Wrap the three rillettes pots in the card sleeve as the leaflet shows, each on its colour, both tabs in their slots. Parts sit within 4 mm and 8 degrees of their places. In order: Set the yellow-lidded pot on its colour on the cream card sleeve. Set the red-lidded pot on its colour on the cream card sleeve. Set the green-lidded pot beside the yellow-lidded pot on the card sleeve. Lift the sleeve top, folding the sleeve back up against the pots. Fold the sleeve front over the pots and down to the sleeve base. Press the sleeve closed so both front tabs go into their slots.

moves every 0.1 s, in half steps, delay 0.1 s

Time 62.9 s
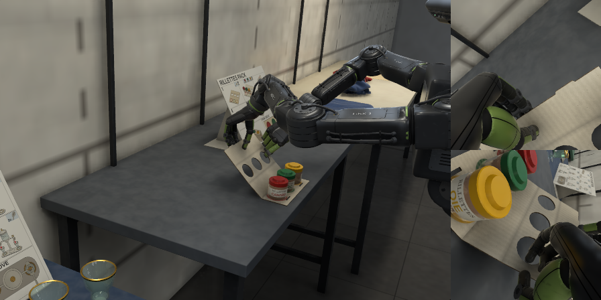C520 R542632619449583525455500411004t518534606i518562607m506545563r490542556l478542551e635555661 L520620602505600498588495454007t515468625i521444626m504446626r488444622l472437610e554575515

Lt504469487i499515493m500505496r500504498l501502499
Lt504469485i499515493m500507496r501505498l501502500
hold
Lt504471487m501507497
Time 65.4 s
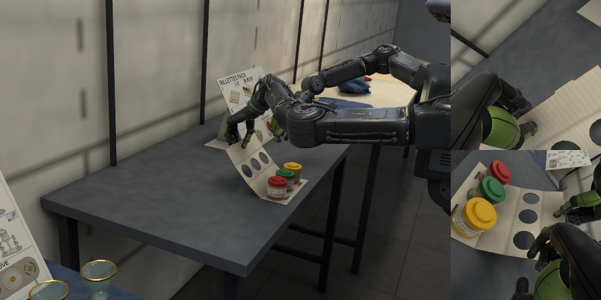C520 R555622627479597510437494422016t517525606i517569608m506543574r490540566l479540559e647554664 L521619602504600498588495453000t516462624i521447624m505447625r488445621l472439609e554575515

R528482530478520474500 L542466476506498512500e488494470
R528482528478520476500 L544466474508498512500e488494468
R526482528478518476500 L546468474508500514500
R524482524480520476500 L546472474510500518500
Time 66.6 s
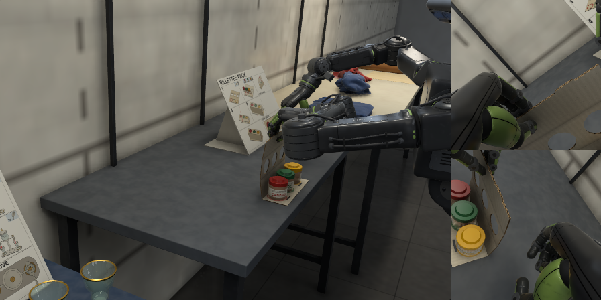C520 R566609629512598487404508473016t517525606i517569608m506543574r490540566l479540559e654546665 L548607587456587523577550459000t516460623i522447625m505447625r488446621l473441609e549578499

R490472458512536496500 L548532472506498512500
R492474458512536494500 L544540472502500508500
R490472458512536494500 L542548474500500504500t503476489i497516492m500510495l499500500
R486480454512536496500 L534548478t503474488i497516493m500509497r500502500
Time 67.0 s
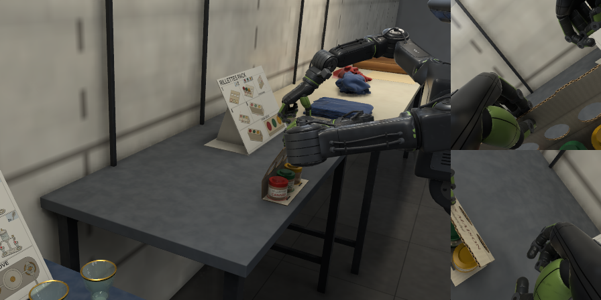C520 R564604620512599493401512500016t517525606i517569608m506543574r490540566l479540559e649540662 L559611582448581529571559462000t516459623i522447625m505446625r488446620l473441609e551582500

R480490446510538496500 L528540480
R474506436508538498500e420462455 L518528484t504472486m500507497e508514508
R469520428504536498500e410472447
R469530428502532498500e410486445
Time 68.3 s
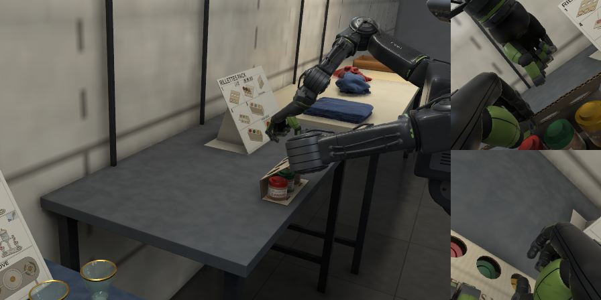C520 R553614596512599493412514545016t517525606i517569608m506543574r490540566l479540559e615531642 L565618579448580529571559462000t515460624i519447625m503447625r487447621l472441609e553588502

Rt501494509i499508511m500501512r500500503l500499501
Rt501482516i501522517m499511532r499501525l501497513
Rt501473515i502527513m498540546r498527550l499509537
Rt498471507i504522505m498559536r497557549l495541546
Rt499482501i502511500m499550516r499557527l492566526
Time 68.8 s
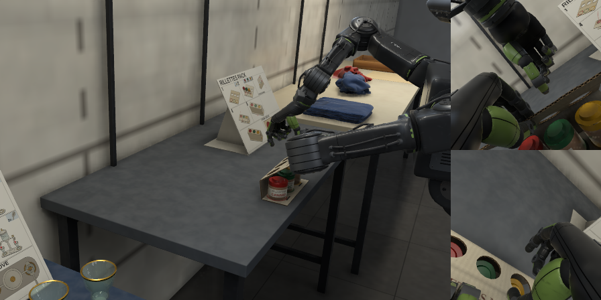C520 R553614596512599493412514545051t518507622i517592625m505556609r489543595l480537577e615531642 L565618579448580529571559462000t515460624i519447625m503447625r487447621l472441609e553588502

Rt498492499i502505499m500525502r500533506l492554504
Rt498496499i502504499m500508499r500514498l498525494
Rr500510499l500507496
hold
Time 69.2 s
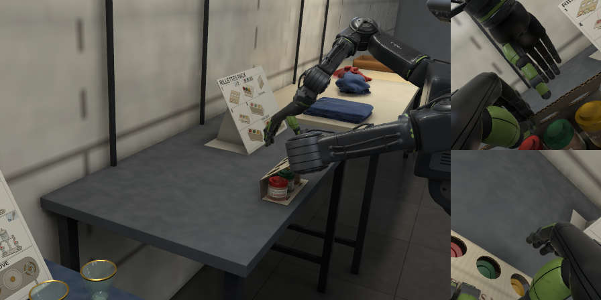C520 R553614596512599493412514545096t516489623i520604624m504605625r488599623l471602604e615531642 L565618579448580529571559462000t515460624i519447625m503447625r487447621l472441609e553588502

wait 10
Lt502470485i501514494m501507497r500500501
hold
hold
Li500513494r500502499
hold
Li499512495
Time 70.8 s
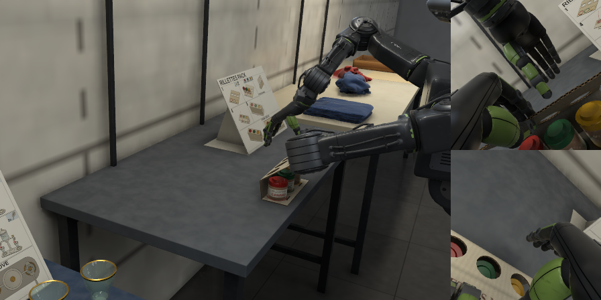C520 R553614596512599493412514545096t515487623i521606624m504606625r488607622l472601604e615531642 L565618579448580529571559463000t515460624i522447625m504447625r487447622l472441609e553588502

Li498510496
hold
hold
Li499512495
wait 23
R500506498500498500500 Lt500478490i499508497m500505498
R498512498 L500500496t500493498i500502500m500501500r500501500
R498512498 L508494490494498492500t500501500i500499500m500499500r500499500l500499500
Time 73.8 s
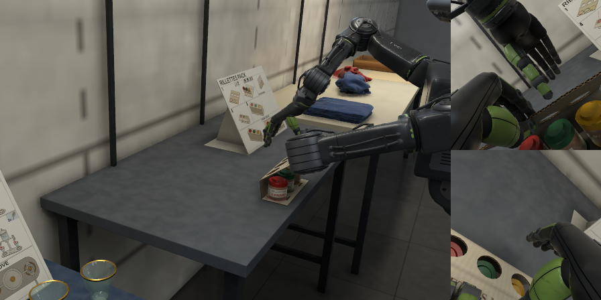C520 R553615596513599493411514544096t515487623i521606624m504606625r488607622l472601604e614532642 L565618579448581528571559462000t515460624i521446625m504446625r487447622l472441609e553588502

R500506496 L518486480490498486500t500503500i500497500m500496500r500496500l500496500
R502502496 L520478470492502478500t500505500i500494500m500495500r500497499l500494500
L516476462494504472500t500515500i500490499m500489500r500487500l500490501
L498482458500508468500t500512500i500486498m501489499
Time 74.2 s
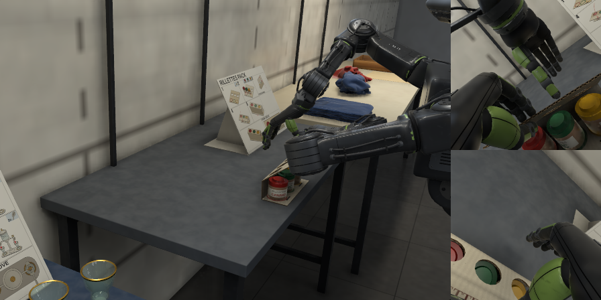C520 R552616596513599493411514544096t515487623i521606624m504606625r488607622l472601604e614533642 L568615575459588524578548459009t515465624i522441626m504441625r487443621l472436609e553588500

L480492454506512464500i499489499m501487499r501490500l500495500e487490388
L472496452508512464500i499495500m500494500l500498500e493484374
R502500496 L470496452508512464500i500501501m500500501e505484370
R512510494t501500500 L472496454508512464500e515480372
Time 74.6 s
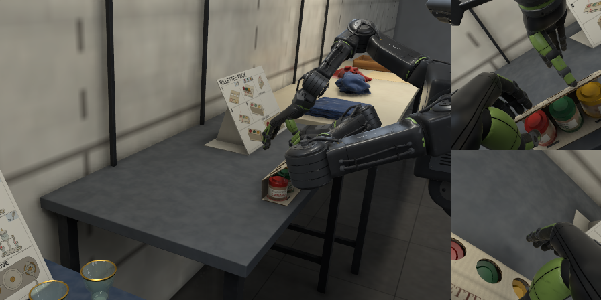C520 R552616595513599493411514544096t514488623i521606624m504606625r488607622l472601604e614533642 L565614565485594529584528454031t515475624i521429625m504428625r488431621l472429609e551586480

R524522488 L472496454510512464500e525476376
R530528486 L472496454510512466500i500501500e533472386
R530530486 L472498454508512464500
R526532488 L472498458508512464500
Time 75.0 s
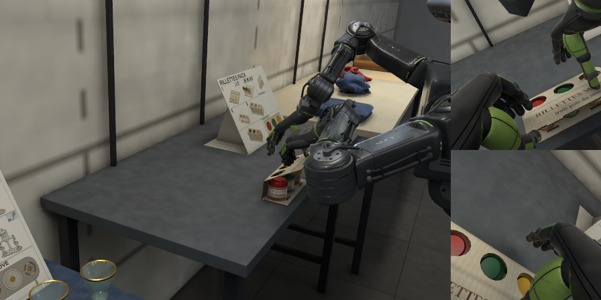C520 R557621593513599493411514544096t515487623i521606624m504606625r488607622l472601604e613535642 L560613556513593536585509448029t515475624i521431625m504431625r488430621l472429609e555581454

R522536488t502501500 L476502470510512466500
R520536490502500502500e486518496 L488514512508508476500
R520536492504500506500e484518492 L500528554504504484500
R514536496506500512500 L510536564
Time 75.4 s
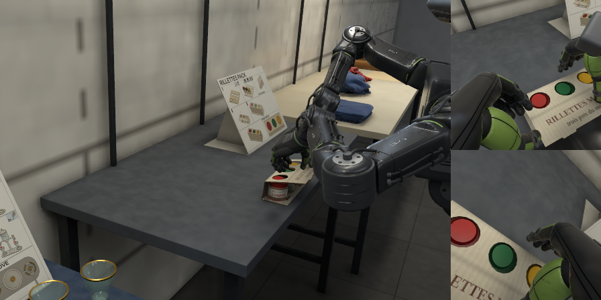C520 R561628591512599494411513544096t515490623i521606624m504606625r488607622l472601604e611539642 L557615554534585539581494442029t515475624i521431625m504431625r488430621l472429609e561578442

R510534500510500518500t501498499e484542500 L512536550
R504524500512498524500e488550504 L512534530
R500516502512500524500t500500499e490544502 L510532516
R494512504510500520500t500502500e492540500 L506520506
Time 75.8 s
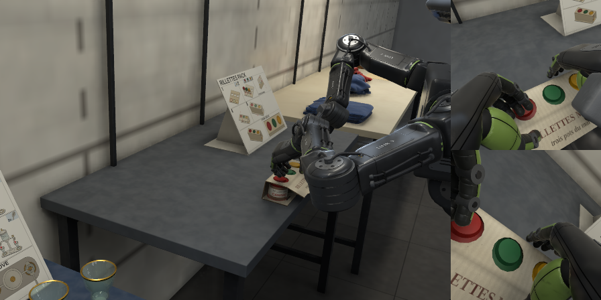C520 R561634591499600500410498544096t516487622i521606624m504606625r488607622l472601604e608545641 L558623563536585539581492442029t515475624i521431625m504431625r488430621l472429609e557584453

R490512506508500516500t503504501e492530498
R492510506506500512500t503505502e494524498
Rt501505502
hold
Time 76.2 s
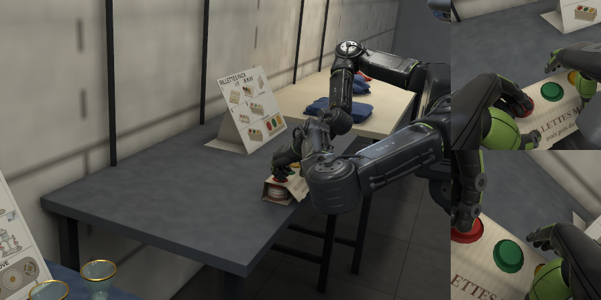C520 R560635591490599504411489544096t516486622i521606624m504606625r488607622l472601604e607551641 L559625564536585539581492442029t515475624i521431625m504431625r488430621l472429609e557586453

R500504504
hold
hold
Rt501505501 L502498502
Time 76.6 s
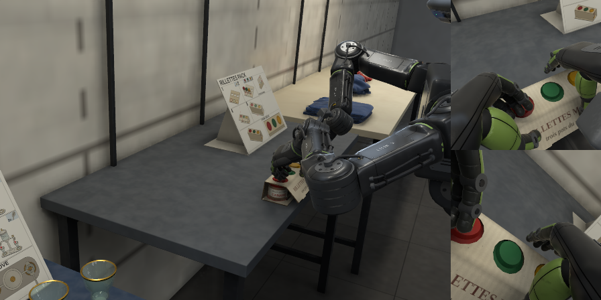C520 R560635591490599504411489544096t515487622i521606624m504606625r488607622l472602604e607551642 L559625564536585539581492442029t515475624i521431625m504431625r488430621l472429609e557586453

hold
hold
L500498502
hold
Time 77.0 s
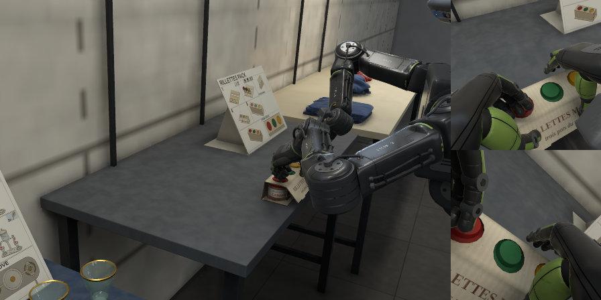C520 R560635591490599504411489544096t516488622i521606624m504606625r488607622l472602604e607551642 L559625564536585539581492442029t515475624i521431625m504431625r488430621l472429609e557586454

Rt500504501
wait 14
Rl500502499
hold
hold
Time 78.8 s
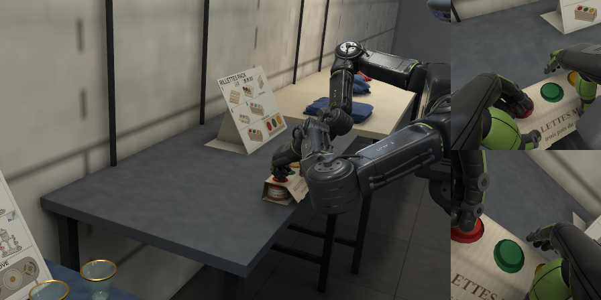C520 R560635591490599504411489544096t515488622i521606624m504606625r488607622l472603603e607551642 L559625564536585539581492442029t515475624i521431625m504431625r488430621l472429609e557586454

hold
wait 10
Rt500504500
hold
hold
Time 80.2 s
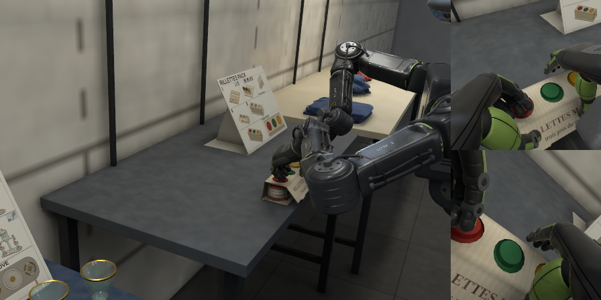C520 R560635591490599504411489544096t515489622i521606624m504606625r488607622l472604602e607551642 L559625564536585539581493442029t515475624i521431625m504431625r488430621l472429609e557586454

hold
hold
hold
Rt499503501
hold
hold
hold
Rt500504501
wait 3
R498502506506500508500t500510503i500493501m500495500r500495500l500497502 L502504500
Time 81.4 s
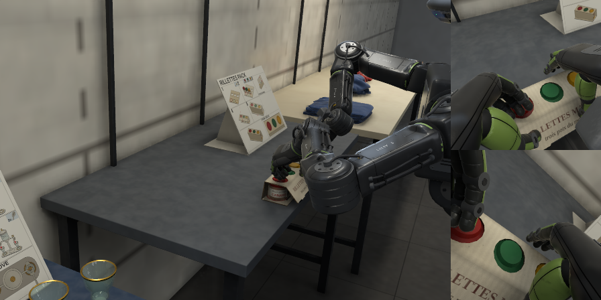C520 R560635591490599504411489544096t515489622i521606624m504606625r488607622l472604602e607551642 L559625564536585539581493442029t515475624i521431625m504431625r488430621l472429609e557586454

R496502506510500514500t500509503i500491501m500494500 L502508502
R496504504510500518500t500509502m500494500l500497502 L502506502
R496504504508502516500i500499500m500500501r500493500l500494503e492528494
R496504506506502510500t500513503i500499501m500500501
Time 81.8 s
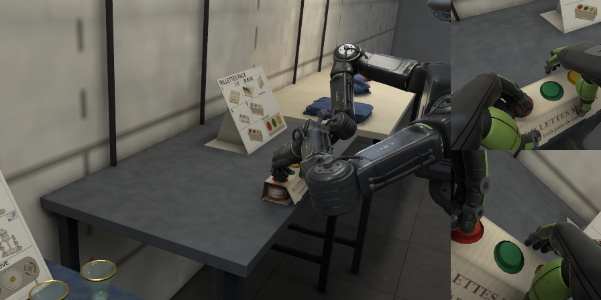C520 R559635591482598509412480543094t515490623i521597625m504600625r488602622l472601604e606553641 L559626564536585539581493442029t515475624i521431625m504431625r488430621l472429609e557587454

Rt501507502i499500500m500497500r500497500l500498501
R498504506t501508502i500499500 L502498500
R498504504502500504500
Rt501509502
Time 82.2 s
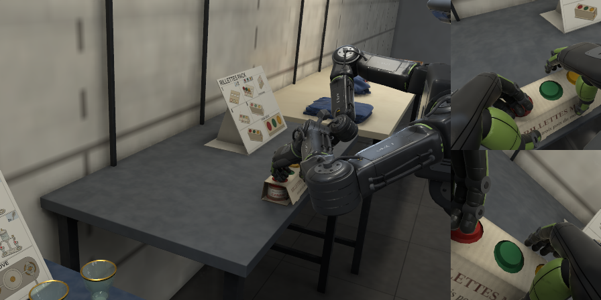C520 R559635592480597510413478543091t515491623i521597625m504598625r488597622l472597606e605555640 L559626564536585539581493442029t515475624i521431625m504431625r488430621l472429609e557587454

Rt501510502
Rt501510502
hold
Rt501503500i500495500m500492500r500495500l500508496
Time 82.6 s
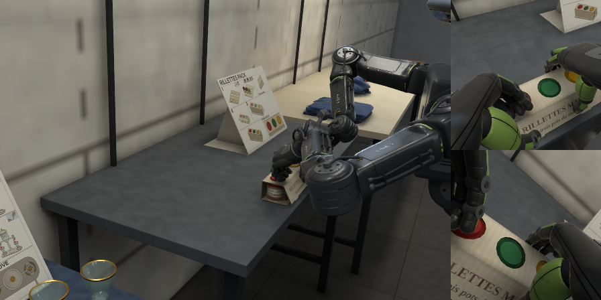C520 R559635592479597510413477543087t514495624i521597625m504597625r488597622l472597606e605555640 L559626564536585539581492442029t515475624i521431625m504431625r488430621l472429609e557587454

Rt501510499l500507496
Ri500495500l499506497
Rt500511500i500493500m500493500r499497499l499505497
Rt499509500i499490500m500490499r499496499l499505497
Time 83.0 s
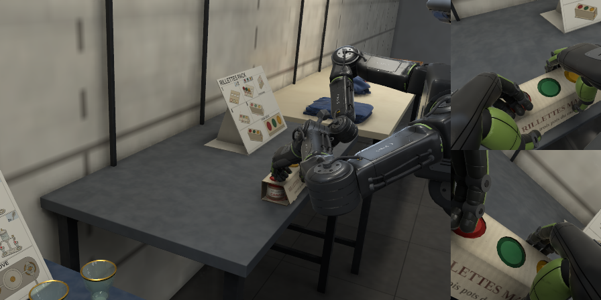C520 R559636592479597510413477543080t515498624i521594625m504593625r488594622l471604603e605555640 L559626564536585539581492442029t515475624i521431625m504431625r488430621l472429609e557587454

Ri499488500m500487499r499495499l499503498
Rt498508500i499487500m500487499r500494500
Rr500495501
Ri500491501r501497502
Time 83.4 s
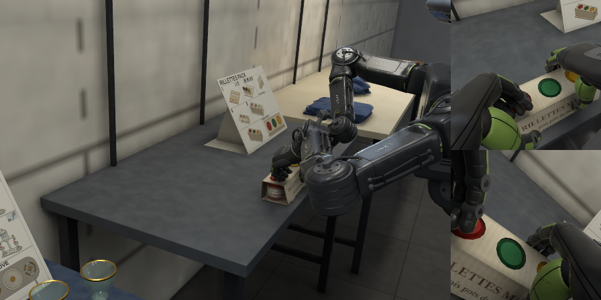C520 R558636592478597510413476543075t515498624i521588625m504588625r487590621l470607601e605556640 L559626564536585539581492442029t515475624i521431625m504431625r488430621l472429609e557587454

hold
Rt500508500i500502500m500502500r500503500
Ri500504500m500504500r500506498
Ri500504499m500505500r499508498
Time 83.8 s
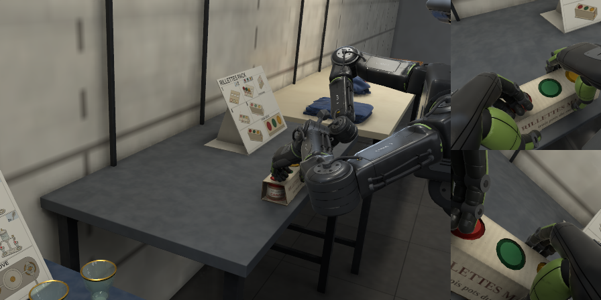C520 R558636592478597510413476543076t515499624i521590625m504590625r488591622l470607601e605555640 L559626564536585539581492442029t515475624i521431625m504431625r488430621l472429609e557587454

Rt500506500m500501500r499506498
Ri500495501m500496501r500501499
Ri499491502m500491501r500496501
Rt500506501i499489501m500489500r501494501
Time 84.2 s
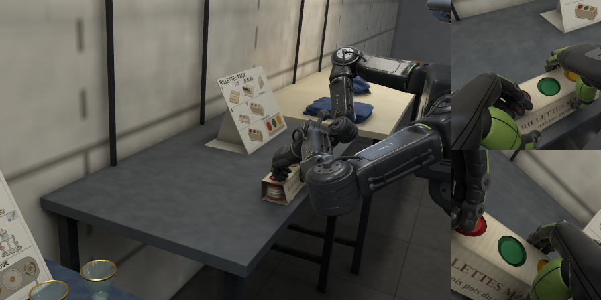C520 R558636592479597510413476543078t515501624i521594625m504593626r487597620l470607601e605556640 L559626564536585539581492442029t515475624i521431625m504431625r488430621l472429609e557587454

Rt500509502r500495501
Rt500514501
Rt501521501
Rt501526500
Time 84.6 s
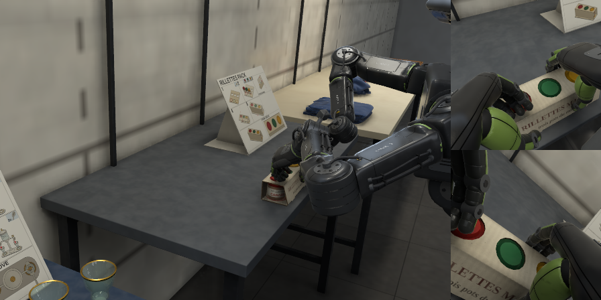C520 R558636592478597510413476543076t515498624i521589625m504589626r487592621l470607601e605555640 L559626564536585539581492442029t515475624i521431625m504431625r488430621l472429609e557587454

Rt500525500m500493500
hold
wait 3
R500498502500500498500
R500496502498500496500
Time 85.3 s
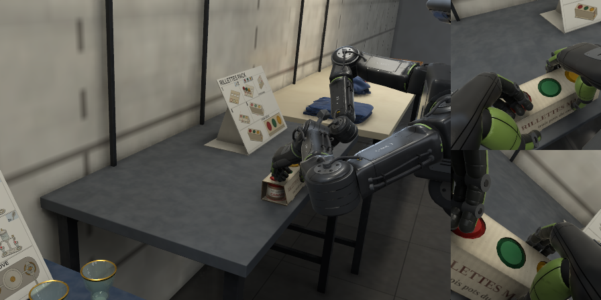C520 R558636592479597510413476543075t515500624i521590625m504590626r487593621l470607601e605555640 L559626564536585539581492442029t515475624i521431625m504431625r488430621l472429609e557587454

R500496502498500496500
R502496500498500496500
Rt502516499
Rt502515499
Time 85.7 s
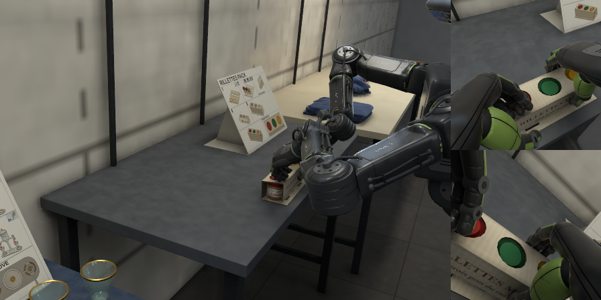C520 R558635592482598509412480543066t515508625i521590625m504589626r487592621l470607601e606554641 L559626564536585539581493442029t515475624i521431625m504431625r488431621l472429609e557587454

hold
Lr499500501
hold
hold
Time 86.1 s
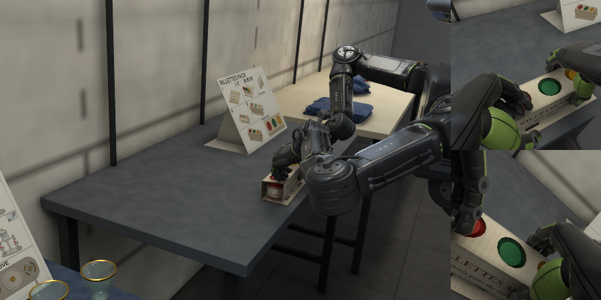C520 R558635592482598509412480543065t515509625i521590625m504589626r487592621l470607601e606554641 L559626564536585539581493442029t515475624i521431625m504431625r488431621l472429609e557587454

R502498502
Lr500499500
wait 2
R504498502 L496502504
L492504506
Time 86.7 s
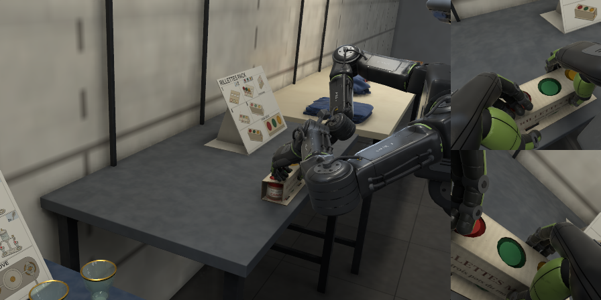C520 R558635592482598509412480543065t516509625i521589625m504589626r487592621l470607601e606554641 L559626564536585539581493442029t515475624i521431625m504431625r488431621l472429609e557587454

R504500500500502504500 L496510504r499497501
R504502500502502508500 L502514500
R506504498506500512500 L504512498r499494502
R506504498506500512500e496528498 L504506498r499493502
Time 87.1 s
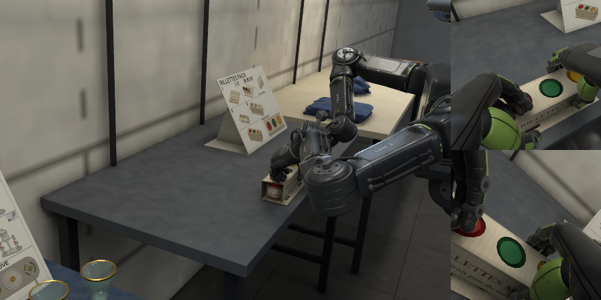C520 R558636592478597510413476543065t516509625i521590625m504589626r487592621l470607601e606556641 L558627565536585539581493442029t515475624i521431625m504431625r488434620l472429609e557587454

R506504498506500510500 L502500498
R504504500504500508500e500526504 L500494500r499492503
L500494500r499491503
R502502500r501499501
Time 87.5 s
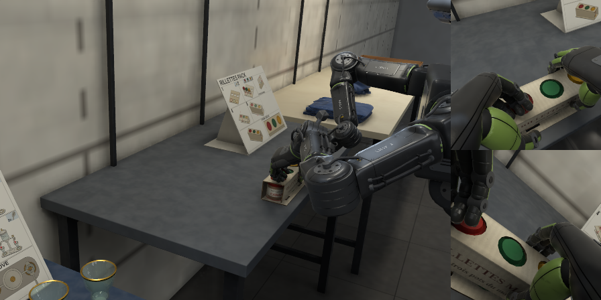C520 R559636592472595513415469542065t516510625i521590625m504590626r487592621l470607601e605560641 L558627565536585539581493442029t515475624i521431625m504431625r487429622l472429609e557587454

Rr501498501
Rr501497501 Lr499498500
Rt501510500i500495501m500494500
R502504500502500506500t500503500i500498500m500498500r500499500l500501500 Lr500499500
R502504500504500508500t500499500i500501500m500501500r500502500
R504506500504500508500t500497500i500503500m500503500r500504500 Lr500501500
